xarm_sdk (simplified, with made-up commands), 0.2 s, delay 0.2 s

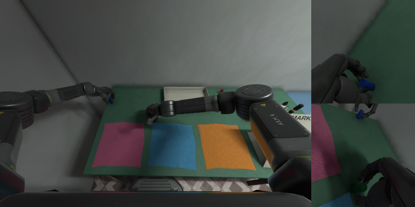R 456 21 33, 0 0 -100, 75 66 0, 28, tips 15 26 125, 24 68 126, 7 69 125, -10 40 66, -21 39 59. L 602 317 34, 0 0 -100, -90 43 0, 29, tips 15 -24 124, 24 -67 126, 7 -68 125, -10 -40 66, -21 -39 59. Base. Head 0 52. Camera 69 2 679, 61 0 -79, 0 -100 0
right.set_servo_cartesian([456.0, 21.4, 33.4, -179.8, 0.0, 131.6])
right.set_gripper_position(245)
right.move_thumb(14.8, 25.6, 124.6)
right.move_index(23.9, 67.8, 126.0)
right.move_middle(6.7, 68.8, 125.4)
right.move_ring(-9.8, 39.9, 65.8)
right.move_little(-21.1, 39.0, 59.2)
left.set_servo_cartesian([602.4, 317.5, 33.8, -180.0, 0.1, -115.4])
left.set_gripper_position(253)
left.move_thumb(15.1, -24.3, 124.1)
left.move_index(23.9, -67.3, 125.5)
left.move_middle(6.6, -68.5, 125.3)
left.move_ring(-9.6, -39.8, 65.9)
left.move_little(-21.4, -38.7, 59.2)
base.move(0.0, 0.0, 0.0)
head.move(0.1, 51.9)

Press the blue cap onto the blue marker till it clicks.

right.set_servo_cartesian([456.0, 21.4, 33.5, -179.9, -0.1, 131.6])
right.set_gripper_position(104)
right.move_thumb(14.8, 32.3, 124.6)
right.move_index(23.9, 56.5, 125.5)
right.move_middle(6.7, 60.7, 125.4)
right.move_ring(-9.9, 39.9, 65.6)
right.move_little(-20.7, 39.0, 59.3)
left.set_servo_cartesian([602.4, 317.3, 33.9, -180.0, 0.1, -115.4])
left.set_gripper_position(133)
left.move_thumb(15.2, -31.2, 124.4)
left.move_index(23.9, -58.4, 125.4)
left.move_middle(6.6, -60.4, 125.2)
left.move_little(-21.2, -38.6, 59.1)
base.move(0.0, -0.1, 0.0)
